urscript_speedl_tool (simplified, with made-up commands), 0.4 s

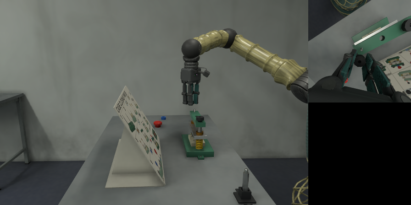R 163 245 1099, 0 100 0, -72 0 -70, 27. Camera 439, 0 22 97, 100 2 0

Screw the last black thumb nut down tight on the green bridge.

speedl(in_tool([0.031, 0.000, 0.005, 0.00, 0.00, 0.00]), a=5)
rq_move(229)
